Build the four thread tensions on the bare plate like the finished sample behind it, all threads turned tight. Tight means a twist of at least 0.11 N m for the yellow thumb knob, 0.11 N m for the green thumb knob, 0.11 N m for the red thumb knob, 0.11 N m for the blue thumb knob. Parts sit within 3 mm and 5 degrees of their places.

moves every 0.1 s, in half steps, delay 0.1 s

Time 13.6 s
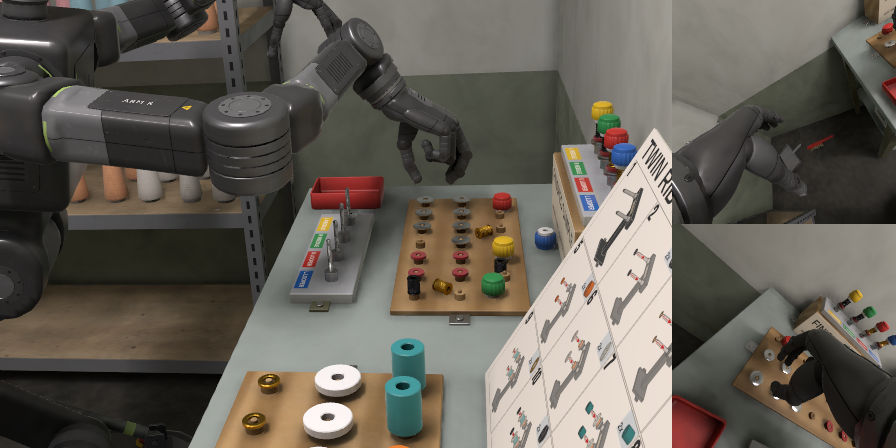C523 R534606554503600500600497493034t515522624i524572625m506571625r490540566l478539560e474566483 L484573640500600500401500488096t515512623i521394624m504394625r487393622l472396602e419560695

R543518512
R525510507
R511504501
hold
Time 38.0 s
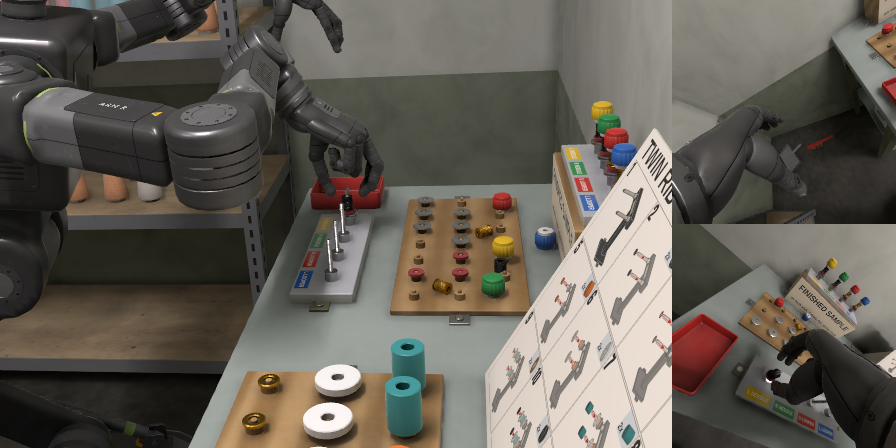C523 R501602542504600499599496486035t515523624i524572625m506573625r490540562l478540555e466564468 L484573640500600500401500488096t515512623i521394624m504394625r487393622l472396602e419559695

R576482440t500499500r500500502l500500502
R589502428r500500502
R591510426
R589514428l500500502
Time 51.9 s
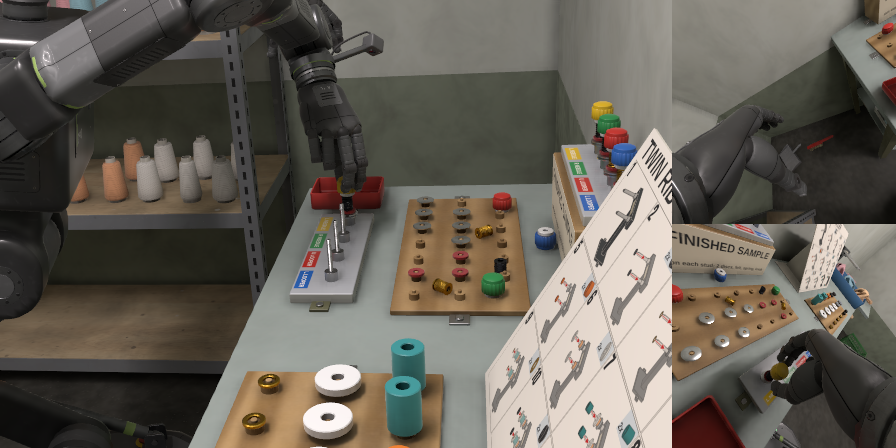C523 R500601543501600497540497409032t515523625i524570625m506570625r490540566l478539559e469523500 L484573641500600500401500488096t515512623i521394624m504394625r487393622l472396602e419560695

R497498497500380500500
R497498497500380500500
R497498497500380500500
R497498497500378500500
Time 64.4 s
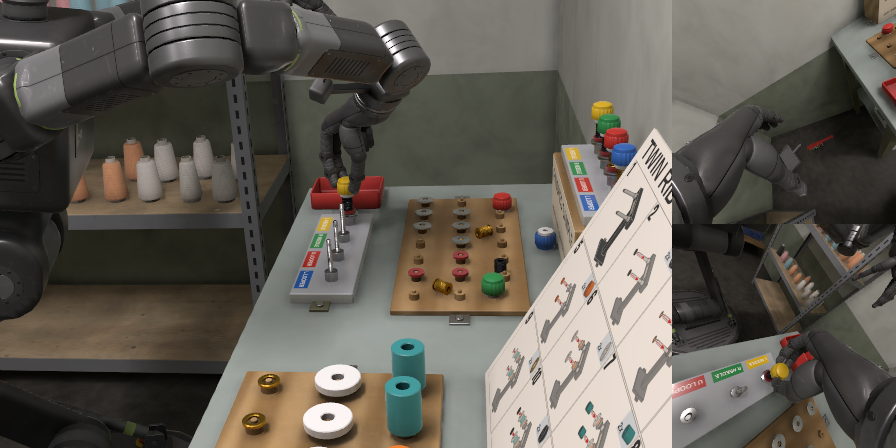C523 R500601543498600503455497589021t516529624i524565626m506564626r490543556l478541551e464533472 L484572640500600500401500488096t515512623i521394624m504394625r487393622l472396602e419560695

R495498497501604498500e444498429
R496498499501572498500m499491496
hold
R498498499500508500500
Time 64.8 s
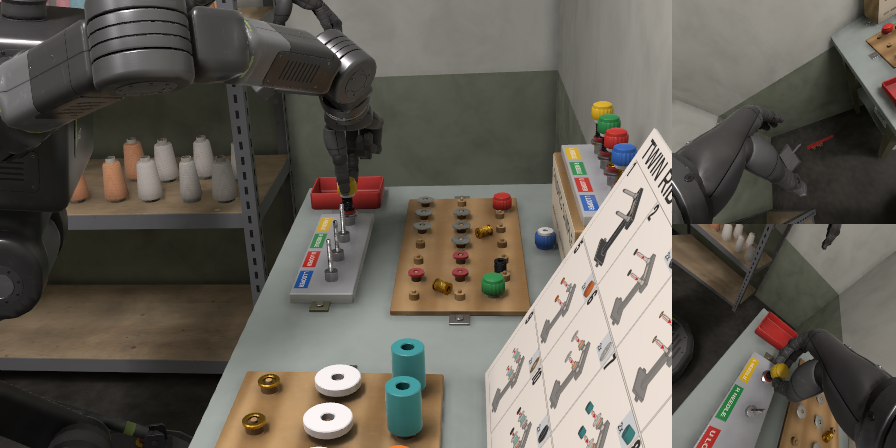C523 R500601543500600504513496599020t515529624i524564625m506564626r490543556l478541551e454531459 L484572640500600500401500488096t515512623i521394624m504394625r487393622l472396602e419560695

Rt502513496i498493498m500493497
Rt501511497i498494498
Rt501507498i499496499m500496498
Rt500502500i500499500m500499500
Rt500499500i501500500m500501500
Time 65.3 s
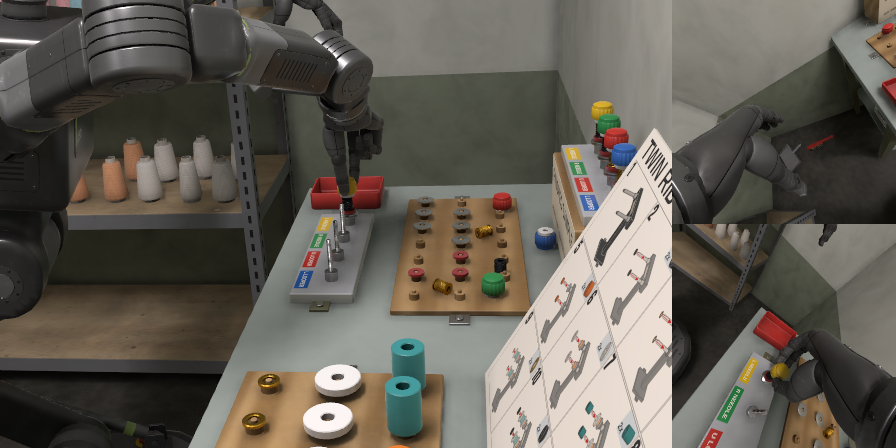C523 R500601543500600504514496599022t515528624i524565626m506565626r490543556l478541551e453531458 L484572640500600500401500488096t515512623i521394624m504394625r487393622l472396602e419560695

R498498499500498500500t500499500i500501500m500501500
R498498499500490500500t500498500i500502500m500502500
R499498498500472500500t500498500i500502500m500502500
R500498500499450498500t500497500i500503500m500503500
R500498500498418499500t500498500
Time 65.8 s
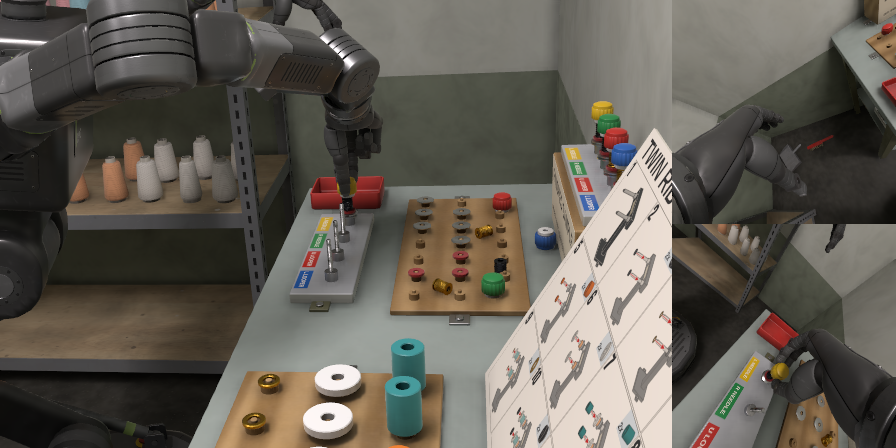C523 R500601542500600504503496600027t515526624i524567626m506568626r490543556l478541551e454533458 L484572640500600500401500488096t515512623i521394624m504394625r487393622l472396602e419560695

R500498500498394501500i500503500m500502500r500499502l500499502
R501498502501382502500t500499500r500498506l500498505
R501498502501380502500i499501500r500499504
R501496502500380500500r500497504
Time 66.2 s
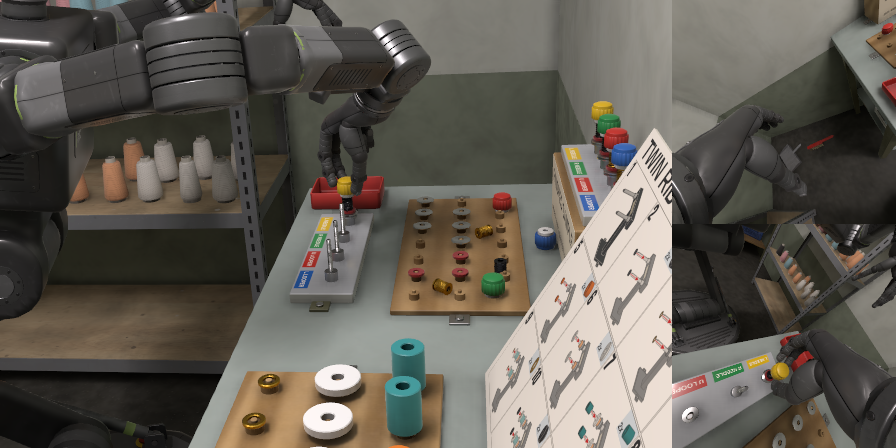C523 R500601542498600503438496579031t515524624i525570626m506570626r490541559l478540554e464540468 L484573640500600500401500488096t515512623i521394624m504394625r487393622l472396602e419560695

R498496501499378498500r500499505l501499503
R498496501499378498500e537502606
R498498501498380499500l501499502
R499498502498378499500r500500502l500500502e517472599
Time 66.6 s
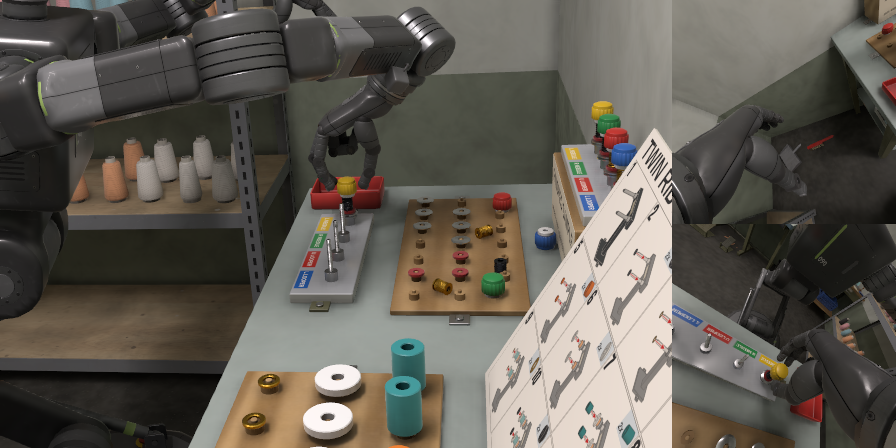C523 R500601543497600502401497510031t515524624i524570626m506570626r490540564l479538557e474543488 L484573640500600500401500488096t515512623i521394624m504394625r487393622l472396602e419560695

R499500502498378499500e503452589
R498496501498378499500r500500501e491434576
R498498499498378499500
R497496497498378501500e486458525
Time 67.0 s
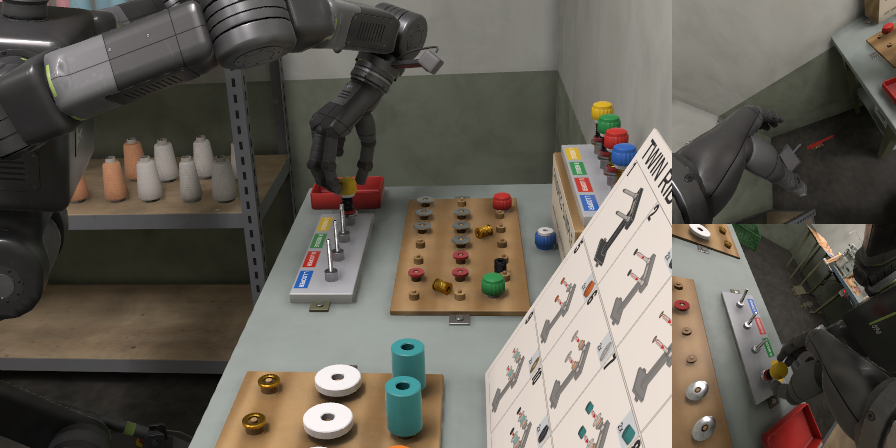C523 R500601543498600498424497435031t515524624i523570626m506570626r490540566l478539559e475535504 L484573641500600500401500488096t515512623i521394624m504394625r487393622l472396602e419560695

R497498497500378500500
R498498499500380500500
R498498499500380500500e481462472
R496498499500380500500
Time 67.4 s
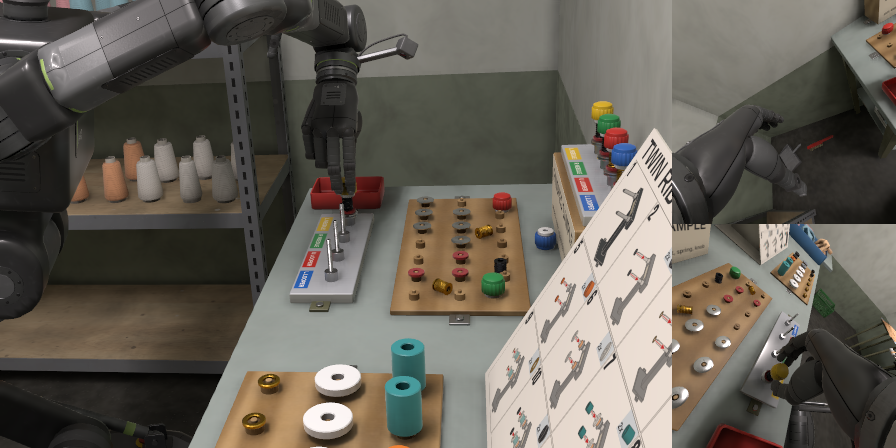C523 R500601543500600497495497400031t515524624i523570626m506570626r490540566l478539559e472528505 L484573640500600500401500488096t515512623i521394624m504394625r487393622l472396602e419560695

R495496497500380500500
R495498497500380500500e481494420
R497498497500378500500
R497498497500378500500
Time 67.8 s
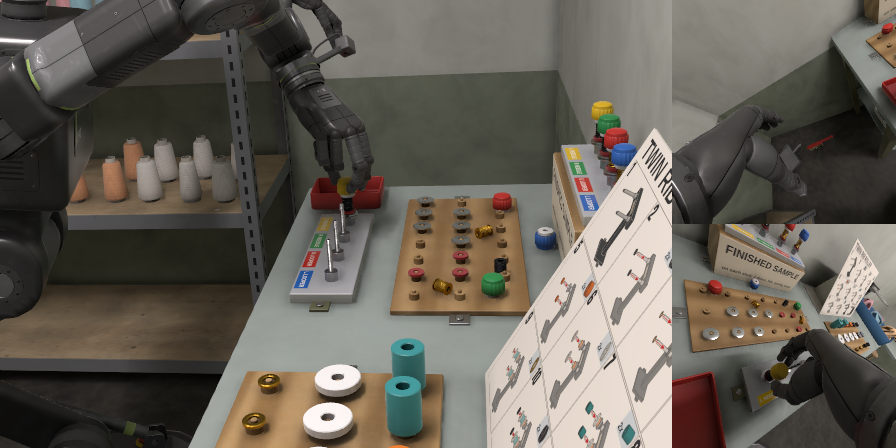C523 R500601543502600497569497427031t515524624i523570626m506570626r490540566l478539559e468523494 L484573641500600500401500488096t515512623i521394624m504394625r487393622l472396602e419560695

R497498497500380500500
R497500497500380500500e451522381
R498500494502384499500
R498498494502394499500
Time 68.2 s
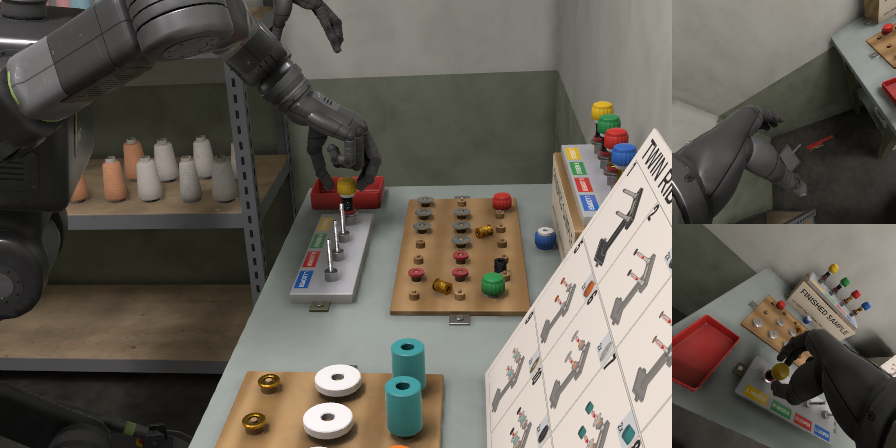C523 R499601543503600499600497499031t515524624i523570626m506570626r490540566l478539559e461526473 L484572640500600500401500488096t515512623i521394624m504394625r487393622l472396602e419560695

R500500494502400499500e452532422
R501500498502414499500
R503498497502426499500
R501496498502452499500
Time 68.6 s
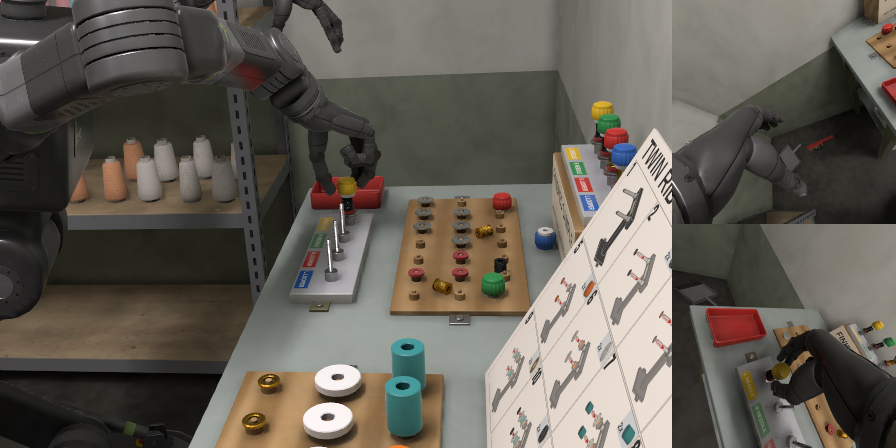C523 R499601543503600502581497559031t515524624i523570626m506570626r490540566l478539559e452531457 L484572640500600500401500488096t515512623i521394624m504394625r487393622l472396602e419560695

R501498498500474500500
hold
hold
hold
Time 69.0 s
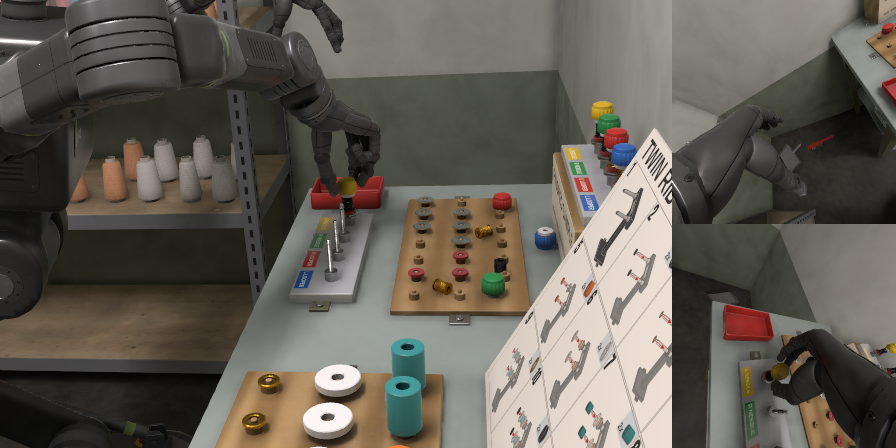C523 R500601543502600502570497572031t515524624i523570626m506570626r490540566l478539559e450532455 L484572640500600500401500488096t515512623i521394624m504394625r487393622l472396602e419560695

R498498499500502500500t500502501i500496500m500496500
Rt500504501i500494500m500494500
R498498499500504500500t500504500i500494500
R499498498500508500500t500506500i500494500m500499500
R498498499500528500500t500502499i500498499m500498499
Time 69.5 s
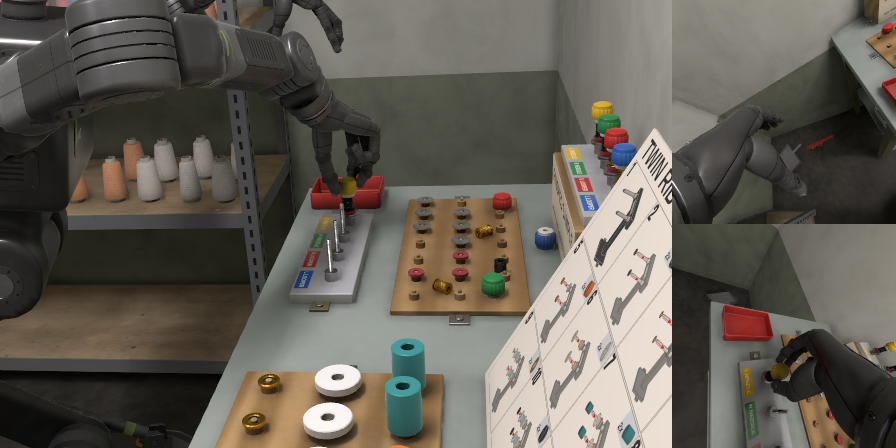C523 R500601543502600502571497570024t515527625i524566626m506566626r490540566l478539559e450532455 L484572640500600500401500488096t515512623i521394624m504394625r487393622l472396602e419560695

R496498499500554500500t500508498i499495498m500495498r500500499
R496498501500584500500t501513496i499493497m500491497r500500497l501501498e535508534
R499498502500606500500t501514496i499491497m500490496l501501497e555510559
R500498500499620498500t502515496i499490498m500490496r500500497
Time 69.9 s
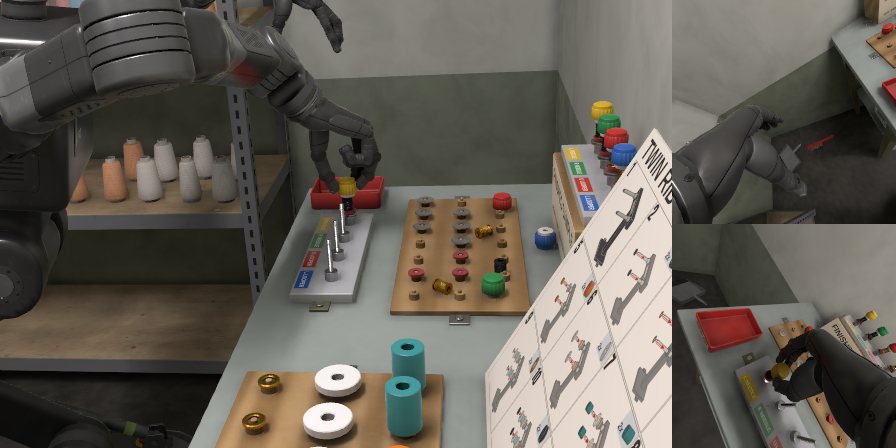C523 R499601543503600501593497537020t515530624i524565625m506566626r490540564l479539558e453532458 L484572640500600500401500488096t515512623i521394624m504394625r487393622l472396602e419560695

R498496501499626498500t502517495i498490498m500490496r500500497l501500498
R499496502499628498500r500500497l500500498e562476626
R498498501500626500500i498491497r500500497l500500498e547474626
R500496500500624500500t503517495r500500497l500500498
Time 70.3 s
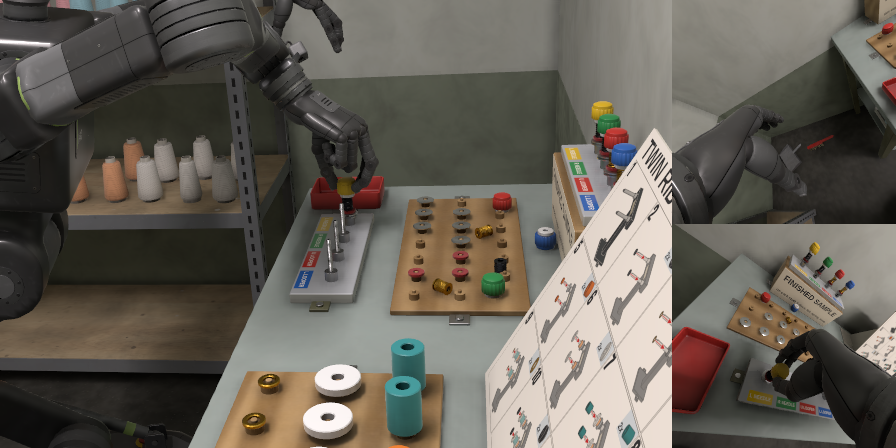C523 R500601543503600499590497457020t514530624i524564626m506565625r490540561l479539555e465530477 L484572640500600500401500488096t515512623i521394624m504394625r487393622l472396602e419560695

R500498500498624501500e525484607
R500498500498626501500r500501498l500501498e516486597
R499496498500626500500e507480594
R499496498500626500500e506496571
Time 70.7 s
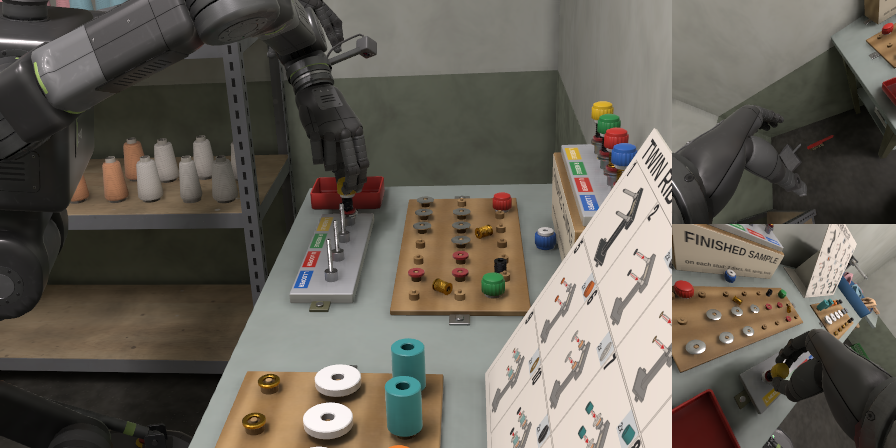C523 R500601543501600496529496404020t515530624i524564625m506565625r491540558l479540553e471527498 L484573640500600500401500488096t515512623i521394624m504394625r487393622l472396602e419560695

R499496498500626500500r499501498l500501499
R499498498500624500500
R499496498502624499500
R499496496502624499500i498490497r500502499l500501499e513532486
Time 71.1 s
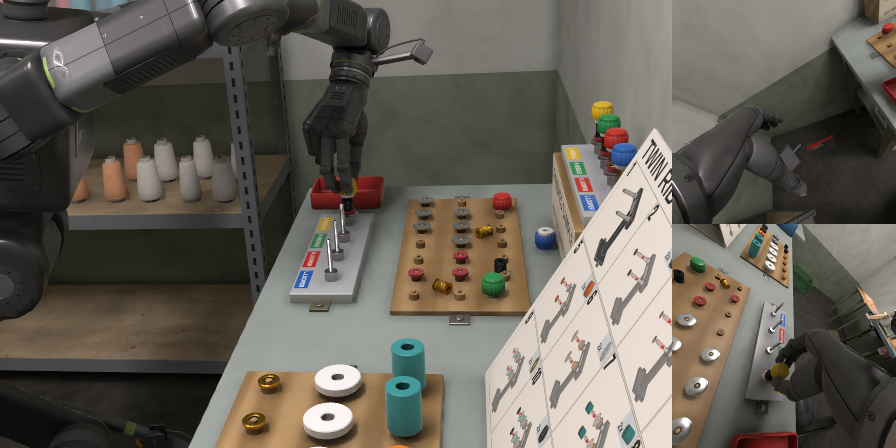C523 R500601543498600497448496414020t515530624i524564625m506565625r490541556l478541552e473529507 L484573640500600500401500488096t515512623i521394624m504394625r487393622l472396602e419560695

R499496496500624500500
R499496496500624500500
R499498496500624500500
R497496497502624499500
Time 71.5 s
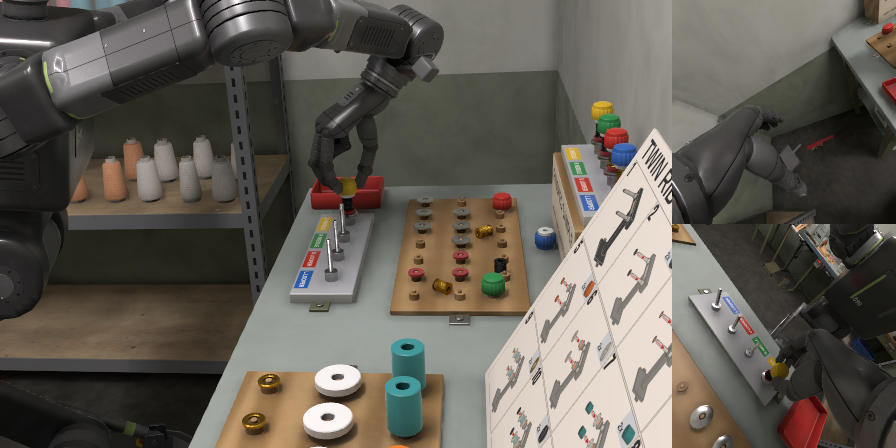C523 R500601543497600499402497481020t516530624i524564625m506565625r490543556l478542551e474534502 L484573641500600500401500488096t515512623i521394624m504394625r487393622l472396602e419560695

R497496497502624499500
R497496497502626499500
R497496497500626500500e455496388
R497496497500626500500
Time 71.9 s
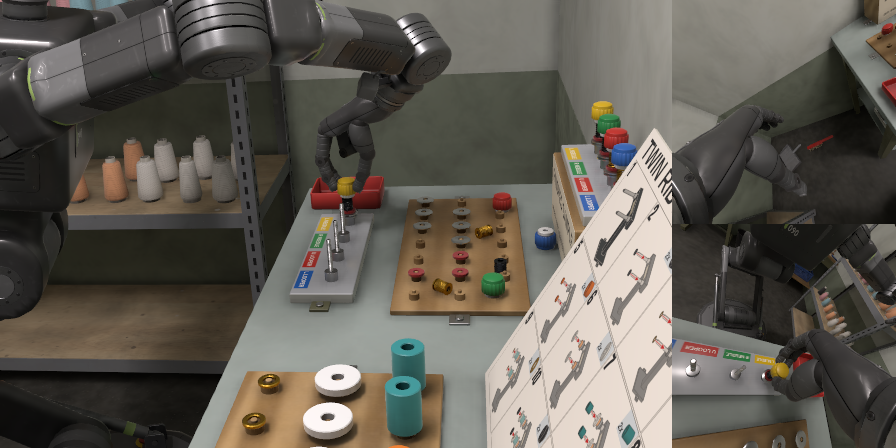C523 R500601543498600502420497560020t516530624i524564625m506565625r490543556l478542551e470534484 L484572640500600500401500488096t515512623i521394624m504394625r487393622l472396602e419560695

R497496497500624500500e438498393
R496496499502610499500e441500411
R496496499502588499500e454506434
R498496499502554499500
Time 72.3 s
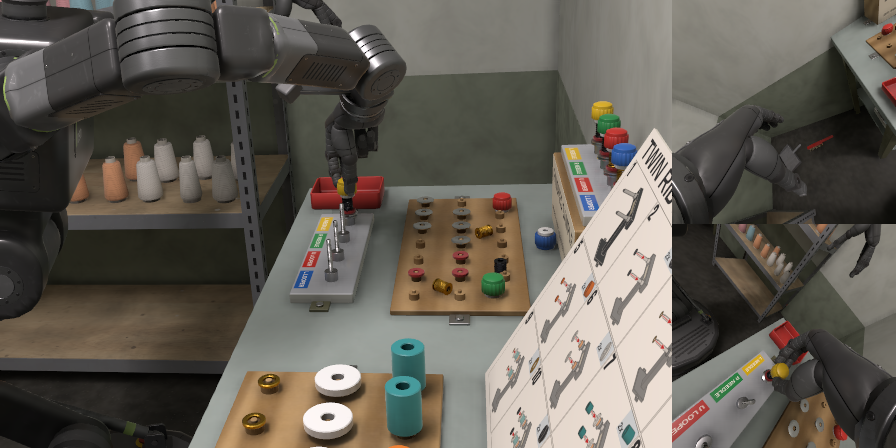C523 R500601542499600503484497599020t515530624i524564625m506565625r490543556l478542551e459533464 L484572640500600500401500488096t515512623i521394624m504394625r487393622l472396602e419560695

hold
R498496501
R498496501499500498500
hold
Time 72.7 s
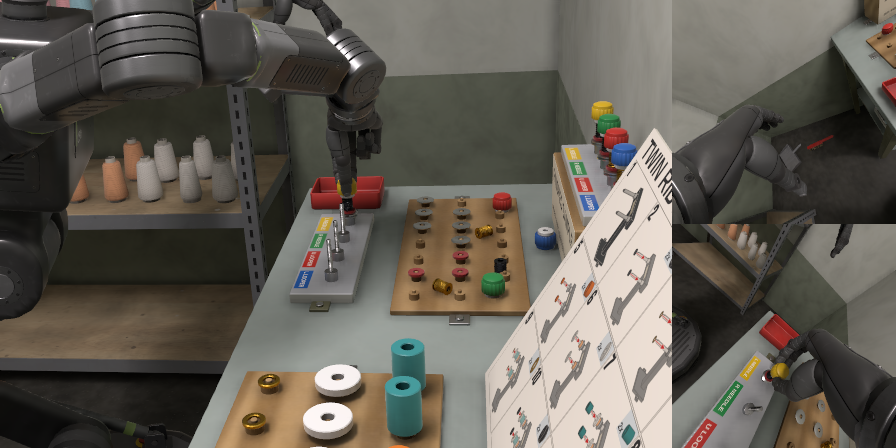C523 R500601542500600504501496600020t515530624i524564625m506565625r490543556l478542551e455533459 L484572640500600500401500488096t515512623i521394624m504394625r487393622l472396602e419560695

hold
R498496499500498500500t502510497i499495498m500495498
Rt500501500i500499500m500499500
R498496499500498500500t500499500i500501500m500501500
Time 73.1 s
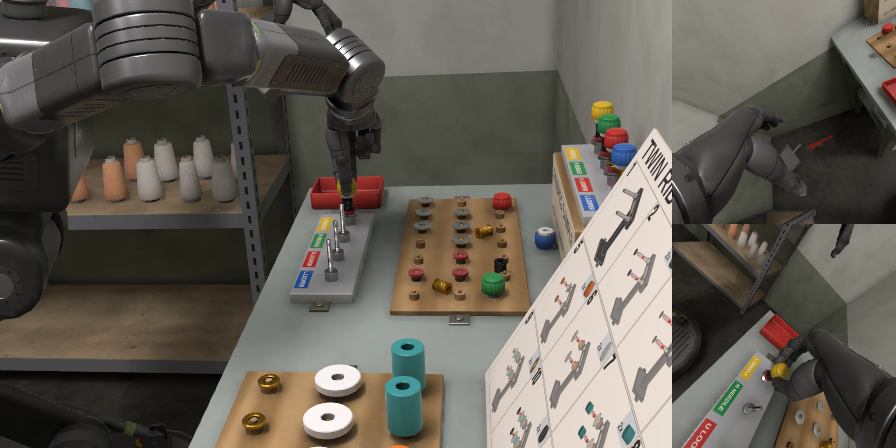C523 R500601542500600504500496600020t515530624i524564625m506565626r490543556l478542551e455533459 L484572640500600500401500488096t515512623i521394624m504394625r487393622l472396602e419560695

R498496499500494500500t500498500i500501500m500501500
R499496498500474500500t500498500i500502500m500502500
R500498500500448500500t500498500i500503500m500502500
R500498500500416500500t500496500i499505500m500504499r500499502l500499501
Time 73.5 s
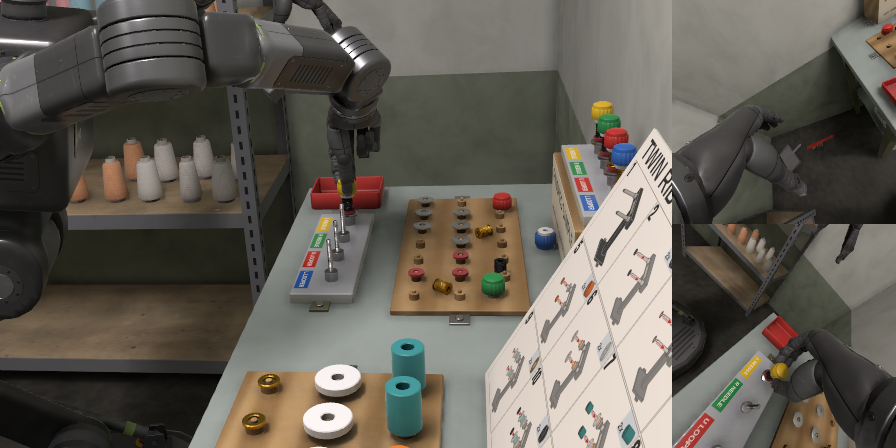C523 R500601542500600503490497599025t515527624i525567626m506568626r490543556l478542551e456534460 L484572640500600500401500488096t515512623i521394624m504394625r487393622l472396602e419560695

R500498500500392500500i499503500r500498506l501498505
R501498502500378500500m500502500r500499505l500498504
R501498502500374500500r500499503l501498506
R499496502498374501500m500499500r500498503
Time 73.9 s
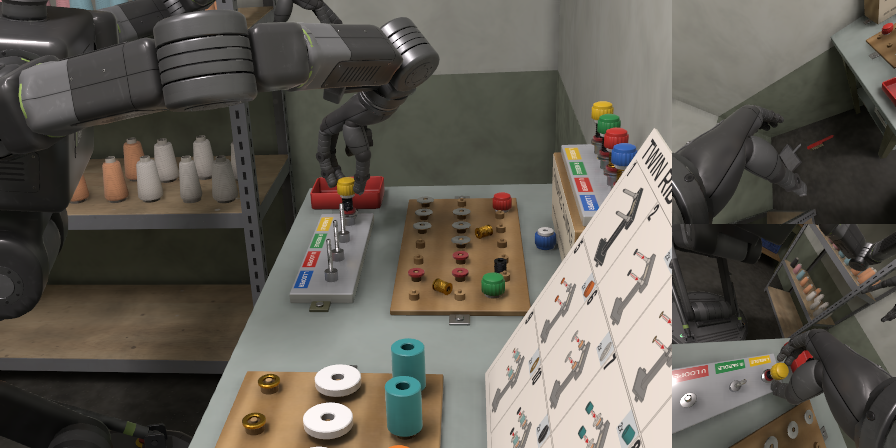C523 R500601542498600503427497569032t515524624i524570626m506571625r490541561l478540555e466540472 L484573640500600500401500488096t515512623i521394624m504394625r487393622l472396602e419560695

R498496501498376501500r500498504l501499504e541504613
R498498501498374499500
R498498501498374499500e515478596
R499498502498372499500r500501501e503458589
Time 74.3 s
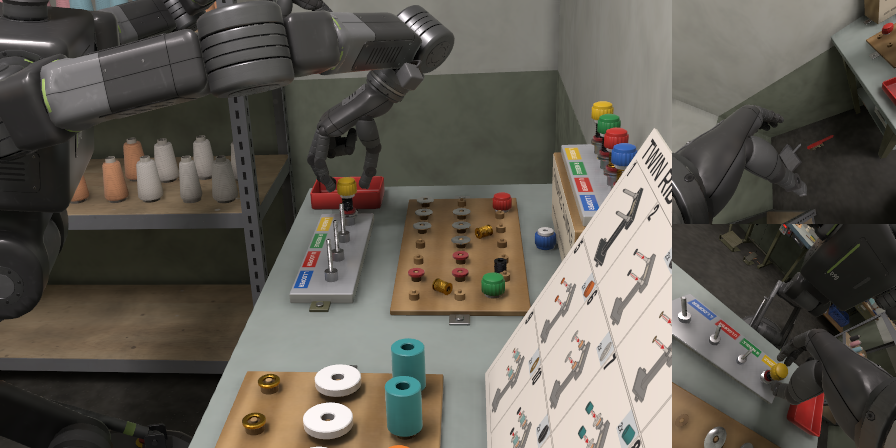C523 R500601543497600501400497492032t515523624i524570626m506570625r490539565l479539559e475542492 L484573640500600500401500488096t515512623i521394624m504394625r487393622l472396602e419560695

R498496501498374499500r500501501e496450572
R496496499500374500500r500501501
R497498497500374500500
R498498499500374500500e482450511
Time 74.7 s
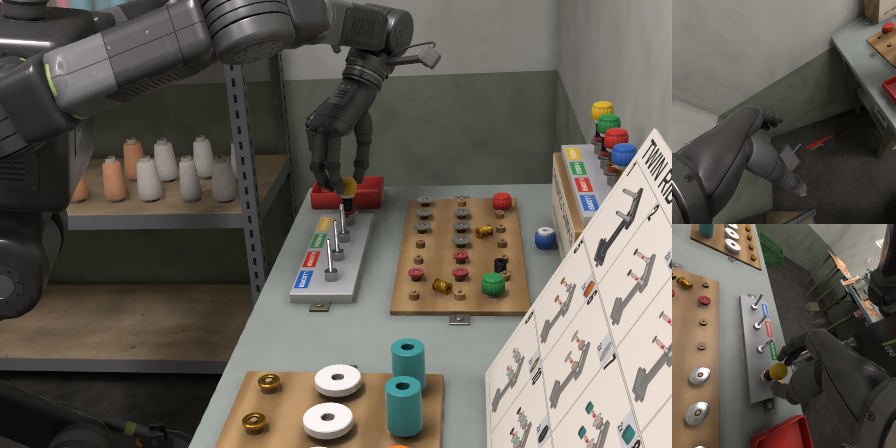C523 R500601543498600498439497421032t515523624i524570626m506570625r490540566l479539559e474534505 L484573641500600500401500488096t515512623i521394624m504394625r487393622l472396602e419560695

R498498499499376498500e476440497
R496496499499376498500
R496498499500374500500
R497500497498376501500
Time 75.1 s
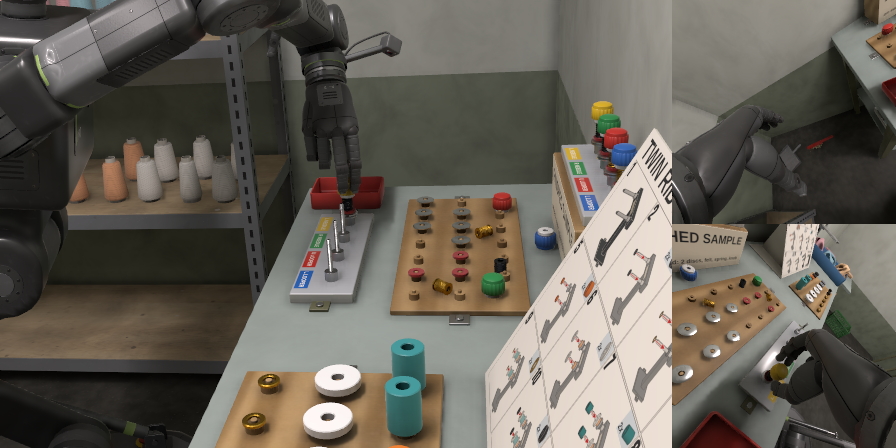C523 R500601543501600497518497402032t515523624i524570626m506570625r490540566l479539559e471525503 L484572641500600500401500488096t515512623i521394624m504394625r487393622l472396602e419559695

R497498497500376500500
R497498497500376500500
R497498497500376500500
R497498497500376500500
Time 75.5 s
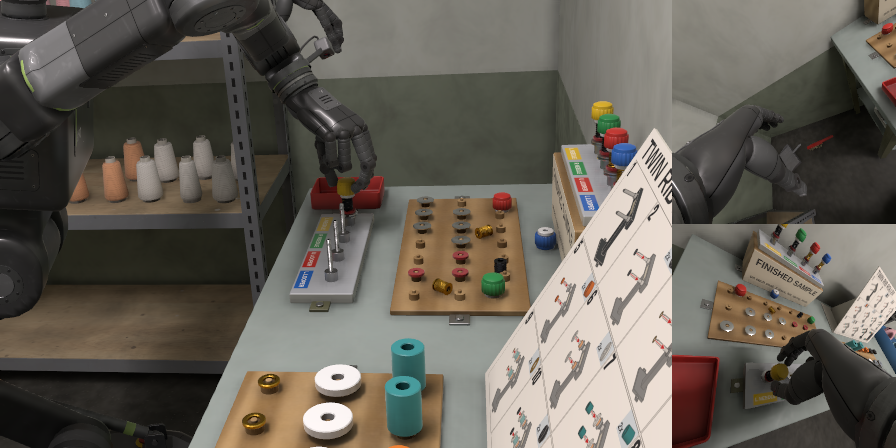C523 R500601543503600498585497447032t515523624i524570626m506570625r490540566l479539559e466522488 L484573640500600500401500488096t515512623i521394624m504394625r487393622l472396602e419559695

R496498495500376500500
R498500494502386499500e445534389
R498500494502392499500
R501498496502402499500
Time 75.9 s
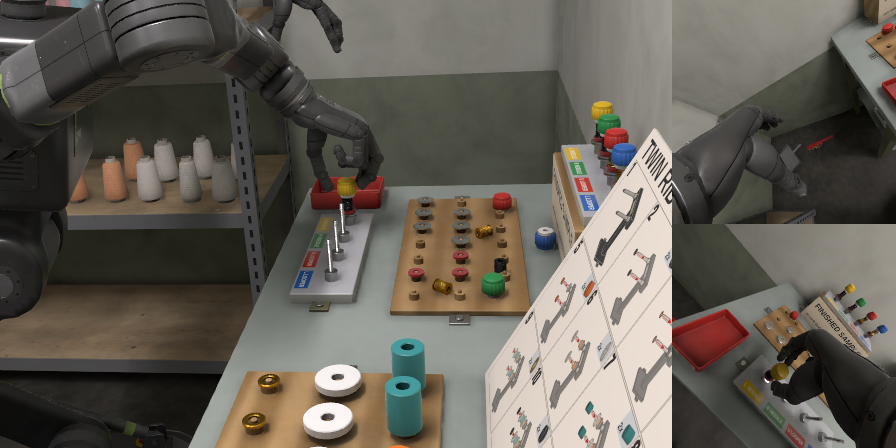C523 R499601543503600500597497524032t515523624i524570626m506570625r490540566l479539559e457527466 L484573640500600500401500488096t515512623i521394624m504394625r487393622l472396602e419560695

R501498498500416500500e472538448
R503498497502440499500
R501500498502470499500
hold
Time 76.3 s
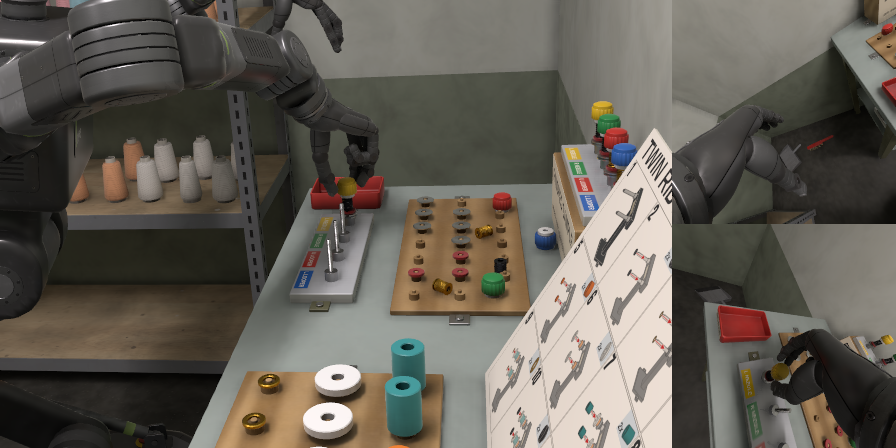C523 R500601543503600502573496568032t515523624i524570626m506570625r490540566l479539559e451533455 L484572640500600500401500488096t515512623i521394624m504394625r487393622l472396602e419560695

hold
hold
Rt500505500i500494500m500495500
R498498499500502500500
Rt500505500i500494500m500495500
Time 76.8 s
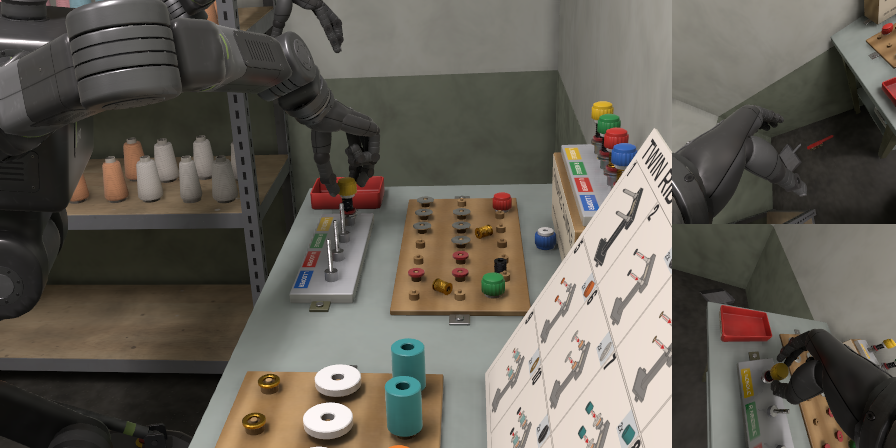C523 R500601543503600503573496569027t515525624i524568626m506568625r490540566l479539559e451534454 L484572640500600500401500488096t515512623i521394624m504394625r487393622l472396602e419560695

R496498501500508500500t500505500i500499500m500495500
R496498501498530501500t500505499i500495499m500497499
R496498501498560501500t502517495i499489497m500492497r500500498l500501498
R496498501500590500500t504529488i498483494m499486493r500500497l501500497e540500543
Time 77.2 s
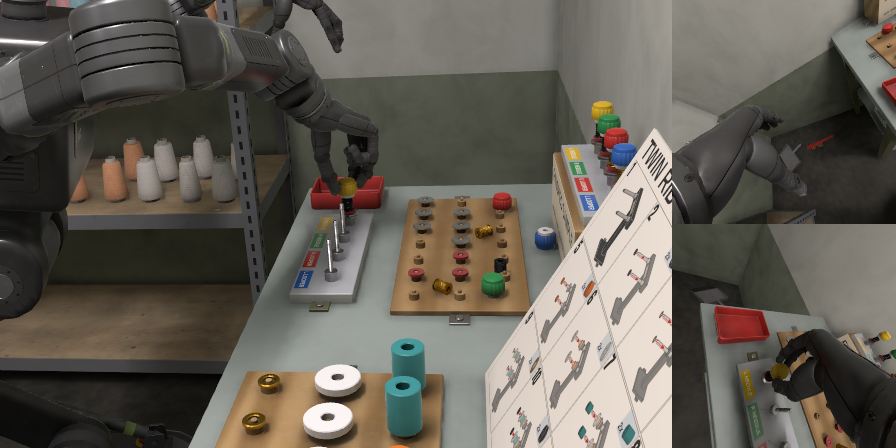C523 R500601543503600502581497559022t514528625i524566626m506566626r490540566l479539559e451533455 L484572640500600500401500488096t515512623i521394624m504394625r487393622l472396602e419560695

R498498501502608499500t504531487i497482493m499483492
R499498502502622499500t504531487i496481493m499482492r500500497l501500497
R501498502499626498500r500500497
R499498502498626499500l500500498e557468629
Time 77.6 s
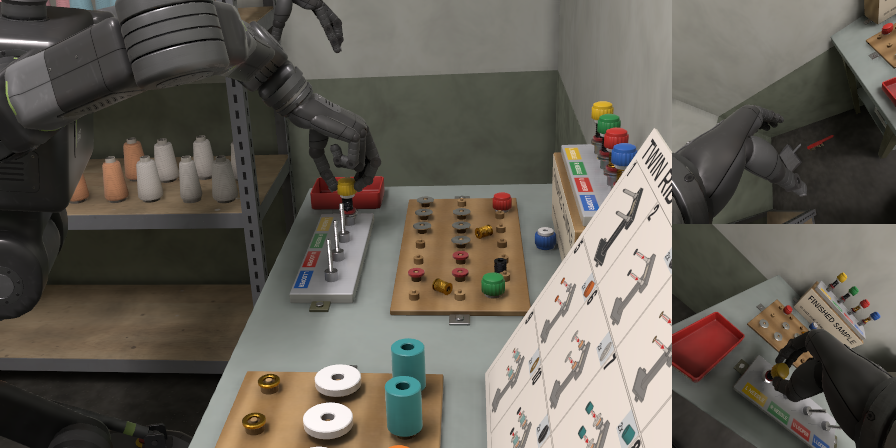C523 R500601543503600500600497492019t515530624i524564625m506565625r490540562l479539556e460532467 L484572640500600500401500488096t515512623i521394624m504394625r487393622l472396602e419560695

R500498500498626501500t504530487i497483494m499483493r500500497l500500498e544472629
R499498498500626500500t504529489i498484495m499484494l500500498
R498498499500626500500t503527489m499485494r500501497l500501498e523488606
R499498498500626500500t503526490i498485495l500501498e513486594
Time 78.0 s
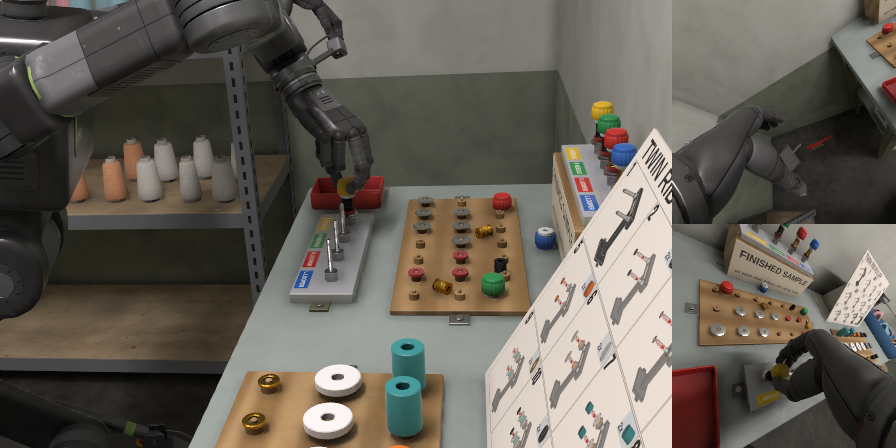C523 R500601543502600498561497420019t516530624i524564626m506565625r491540559l479539553e469528490 L484573641500600500401500488096t515512623i521394624m504394625r487393622l472396602e419560695

R499498498500626500500t502525491m500486494
R499498498500626500500t502523492i497486496m500487495r499501499l500501499
R499498498500624500500t501522492i497487496r499501499e518536532
R499498498500624500500t501522492m500488495l500501499
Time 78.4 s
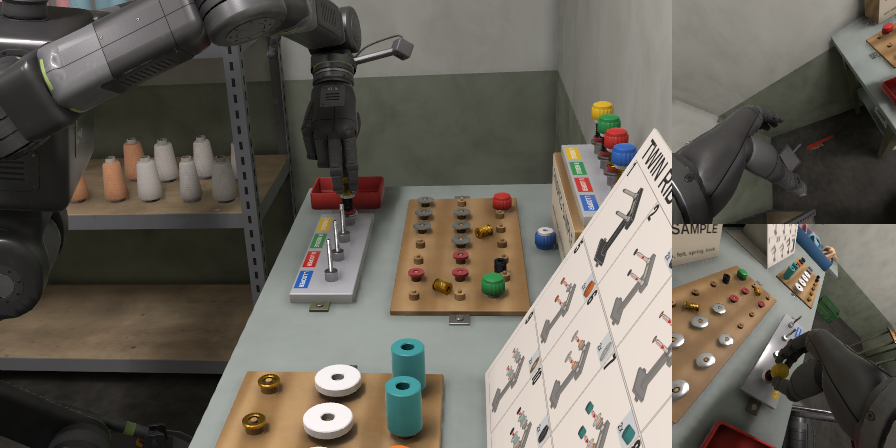C523 R500601543500600496481496402019t516530624i524564626m505565625r490541557l479541552e472528504 L484573641500600500401500488096t515512623i521394624m504394625r487393622l472396602e419560695

R499498496502624499500t501521493r500501499
R497498497502624499500e508524483
R497498497502624499500r500501499
R498498499500624500500t501516495i498490497m500491497r500501499
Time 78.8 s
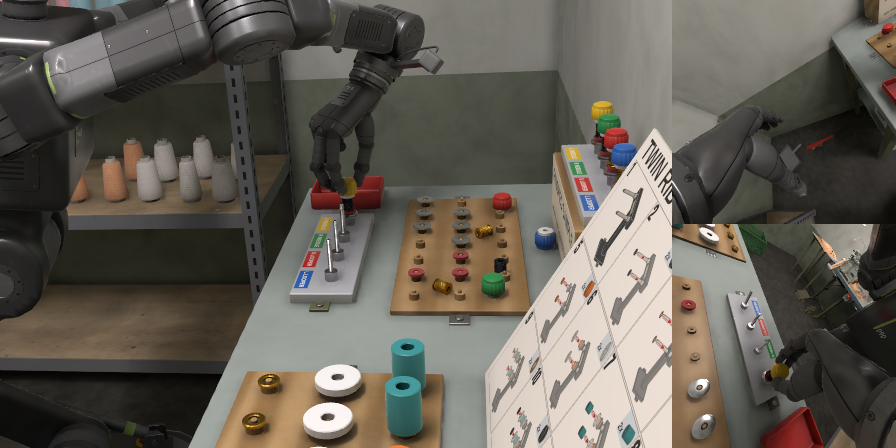C523 R500601543497600498415497448020t515530624i524564626m506565625r490542556l478541551e474534505 L484573640500600500401500488096t515512623i521394624m504394625r487393622l472396602e419559695

R498498499502624499500t502517494m500490496
R498498499502626499500t504518494i498489496
R497498497502624499500t505521493i498488496m500489495
R498498499502612499500t507525491i497486495m500487494
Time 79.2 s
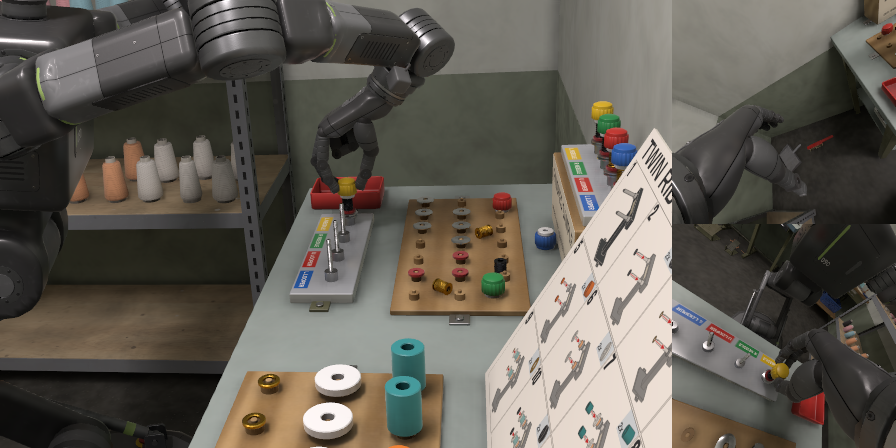C523 R500602543497600500404497528019t512530624i524563626m506565625r490543556l478541551e473536492 L484572640500600500401500488096t515512623i521394624m504394625r487393622l472396602e419559695

R498498499502592499500t508527490i497486495m500486494
R498496501502560499500t510527490m499485494
Rt512527490
R501496502500506500500
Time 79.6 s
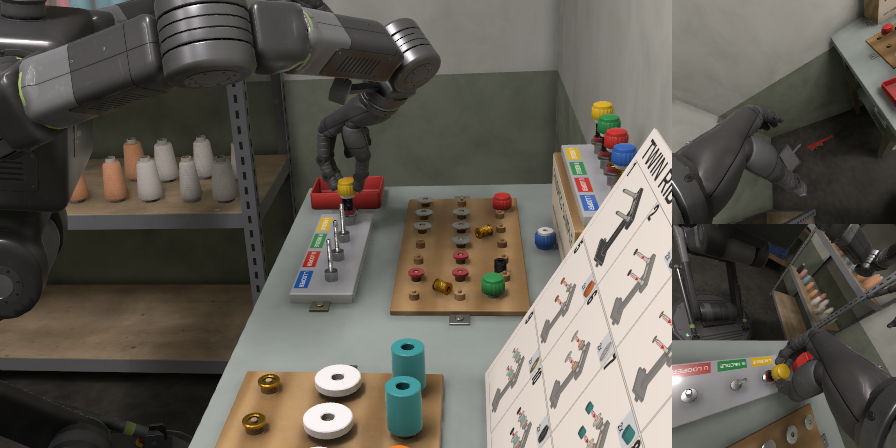C523 R500602542498600503432497573018t508530623i525561625m507565625r490543556l478541551e467534476 L484572640500600500401500488096t515512623i521394624m504394625r487393622l472396602e419560695

Rt514525491i497489496m499486494
hold
Rt515523492m499487494
Ri497490497m499487495
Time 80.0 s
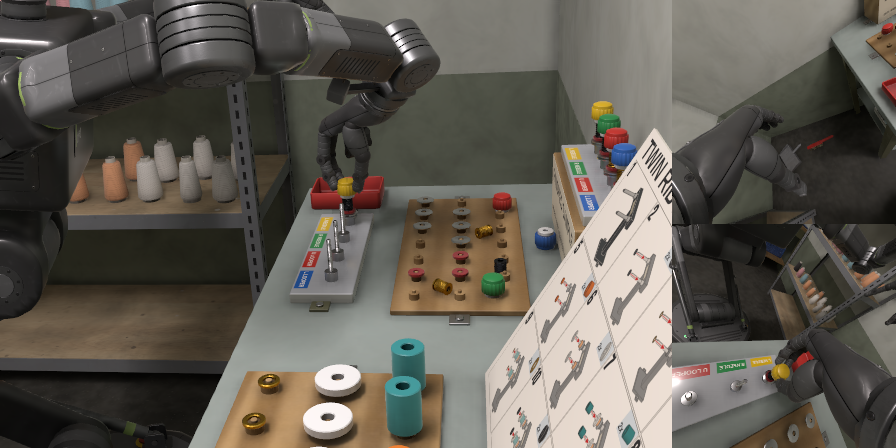C523 R500602542497600502432496574018t509530623i525561625m506565625r490543556l478541551e466534476 L484572640500600500401500488096t515512623i521394624m504394625r487393622l472396602e419560695

Rt515522493
Ri497489496m500488495
hold
hold
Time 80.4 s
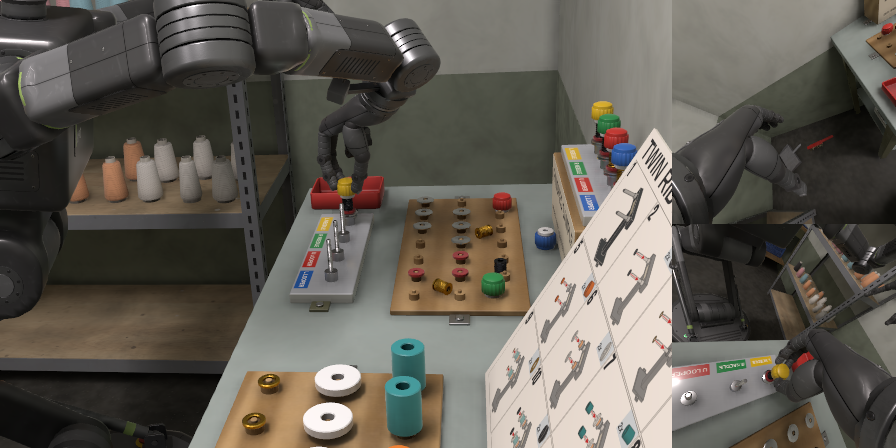C523 R500601542497600503432496574019t513530624i524562625m506565625r490543556l478541551e466534476 L484572640500600500401500488096t515512623i521394624m504394625r487393622l472396602e419560695

Rt507512497i498494498m500493498
Rt500501500i500499500m500499500
Rt500499500i500501500m499501500
R500498500t500499500i500502500m499502500
Rt501499500i500502500m499502500
Rt501498500i500502500m500503500
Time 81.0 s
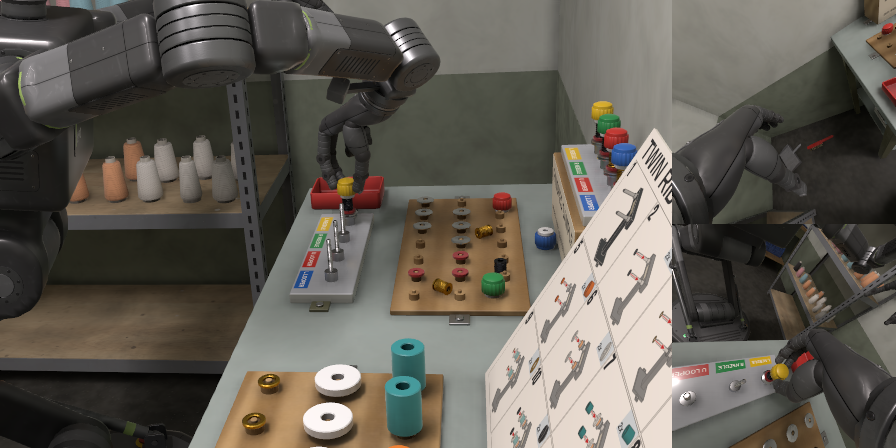C523 R500601543498600503433496574023t512527624i525564626m505566626r490543556l478541551e466534476 L484572640500600500401500488096t515512623i521394624m504394625r487393622l472396602e419560695

Rt501494500i499507500m500505500r500499502l500499502
Rt502495500m501503500r500498506l500498505
Rt502497500r500499504l500499504
Ri500501500r500500505l501498504
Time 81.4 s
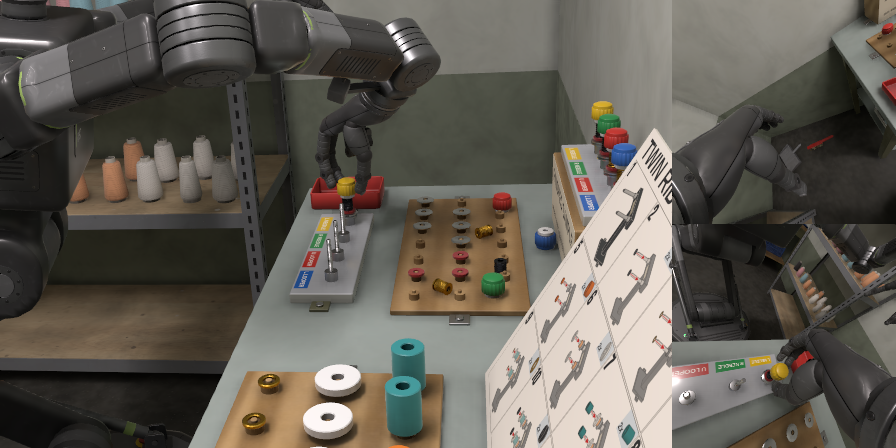C523 R500601543498600502432497574034t514522624i524571626m506571626r490541559l478540554e466534476 L484573640500600500401500488096t515512623i521394624m504394625r487393622l472396602e419560695

Rr500499505l501499504
Ri500499500l501499504
Rr500499503
Rr500500502
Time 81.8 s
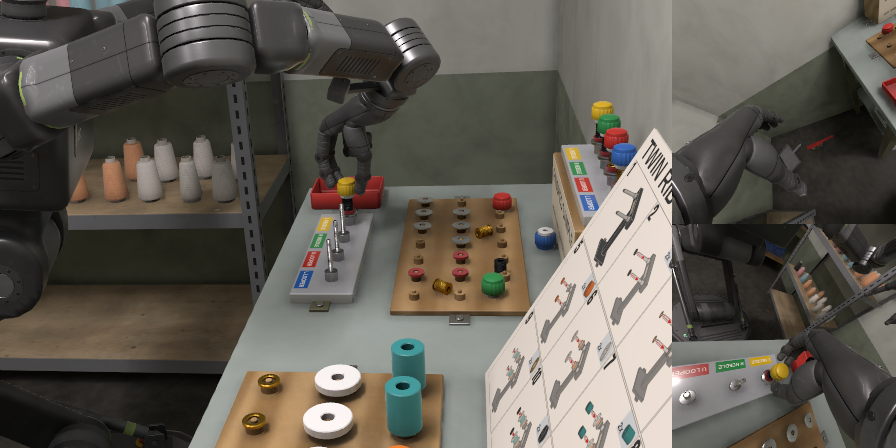C523 R500601543498600502432497574034t515522624i524571626m506571626r490540565l479539559e466534476 L484572640500600500401500488096t515512623i521394624m504394625r487393622l472396602e419560695

hold
Rm500501500
R498488499
R500474500500498500500
R507458504500476500500
R515452510500448500500
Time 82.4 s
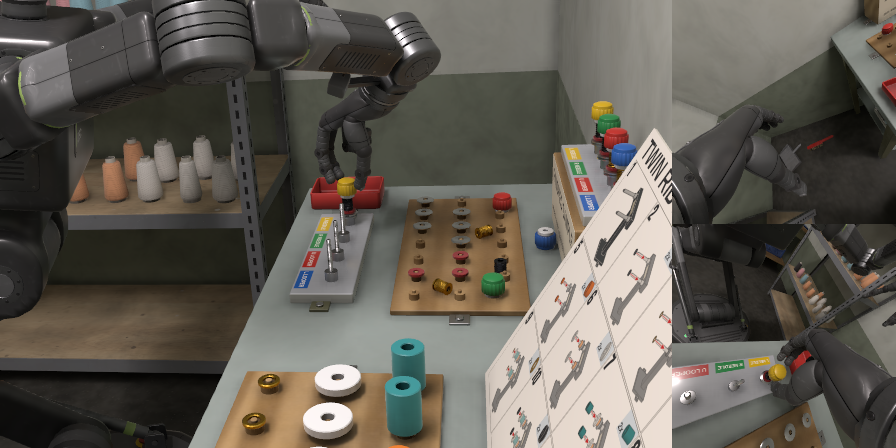C523 R500599543498600502431497573034t515522624i524571626m506572626r490540566l479539559e466533476 L484572640500600500401500488096t515512623i521394624m504394625r487393622l472396602e419560695

R525468516500418500500
R533490520500398500500
R535508521500386500500e541530648
R533512520498382501500e522520648
